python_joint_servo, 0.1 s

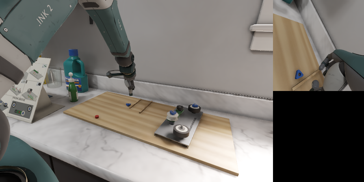R joints -20 38 95 9 -19, 662 217 81, 11 -17 -98, 82 57 0, 19, tips 16 23 107, 17 71 108, 6 44 74. Torso joints 689. Base. Camera 83 -232 362, 76 55 -34, 59 -80 3
arm.servo_j([-0.341, 0.664, 1.656, 0.151, -0.335])
arm.gripper.move(0.019)
arm.move_thumb(0.016, 0.023, 0.107)
arm.move_index(0.017, 0.071, 0.108)
arm.move_middle(0.006, 0.044, 0.074)
torso.move(0.689)
base.move(0.000, 0.000, 0.000)

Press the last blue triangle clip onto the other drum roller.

arm.servo_j([-0.361, 0.719, 1.665, 0.083, -0.325])
arm.move_index(0.017, 0.070, 0.108)
arm.move_middle(0.006, 0.043, 0.074)
